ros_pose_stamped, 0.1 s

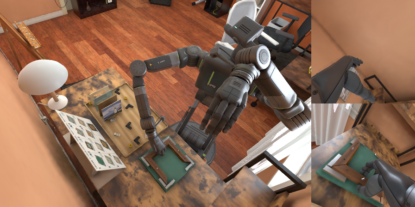R 454 -129 41, 0 0 -100, 28 96 0, 35, tips 15 22 124, 24 72 125, 7 72 125, -10 40 61, -21 39 54. L 569 38 710, 59 0 -81, -81 0 -59, 96, tips 15 12 123, 21 -106 124, 4 -106 125, -13 -107 122, -28 -104 102. Base. Camera 893 35 1145, -53 -27 -81, -56 82 8
right_pose: {position: {x: 0.4540, y: -0.1286, z: 0.0415}, orientation: {x: 0.141, y: 0.990, z: 0.000, w: 0.002}}
right_gripper: {position: 0.0351}
right_thumb: {thumb_x: 0.0147, thumb_y: 0.0220, thumb_z: 0.1242}
right_index: {index_x: 0.0237, index_y: 0.0721, index_z: 0.1254}
right_middle: {middle_x: 0.0067, middle_y: 0.0721, middle_z: 0.1248}
right_ring: {ring_x: -0.0099, ring_y: 0.0403, ring_z: 0.0612}
right_little: {little_x: -0.0212, little_y: 0.0391, little_z: 0.0543}
left_pose: {position: {x: 0.5689, y: 0.0382, z: 0.7096}, orientation: {x: -0.673, y: 0.672, z: -0.217, w: 0.219}}
left_gripper: {position: 0.0960}
left_thumb: {thumb_x: 0.0150, thumb_y: 0.0120, thumb_z: 0.1231}
left_index: {index_x: 0.0211, index_y: -0.1057, index_z: 0.1242}
left_middle: {middle_x: 0.0040, middle_y: -0.1062, middle_z: 0.1253}
left_ring: {ring_x: -0.0126, ring_y: -0.1069, ring_z: 0.1215}
left_little: {little_x: -0.0282, little_y: -0.1044, little_z: 0.1022}
base: {forward: 0.0000, left: 0.0000, turn_left: 0.000}

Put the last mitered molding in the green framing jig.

right_pose: {position: {x: 0.4542, y: -0.1285, z: 0.0418}, orientation: {x: 0.141, y: 0.990, z: 0.000, w: 0.002}}
right_gripper: {position: 0.0359}
right_thumb: {thumb_x: 0.0149, thumb_y: 0.0218, thumb_z: 0.1242}
right_index: {index_x: 0.0237, index_y: 0.0718, index_z: 0.1254}
right_middle: {middle_x: 0.0067, middle_y: 0.0720, middle_z: 0.1255}
right_ring: {ring_x: -0.0099, ring_y: 0.0404, ring_z: 0.0644}
right_little: {little_x: -0.0214, little_y: 0.0391, little_z: 0.0575}
base: {forward: -0.0002, left: -0.0001, turn_left: 0.000}
